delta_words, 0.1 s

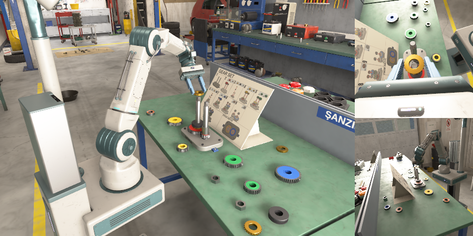R 88 407 1148, 30 71 -64, -91 0 -42, 50. Base. Camera 644, -1 43 90, 100 2 0

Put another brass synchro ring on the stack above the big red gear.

R down 6 close 10
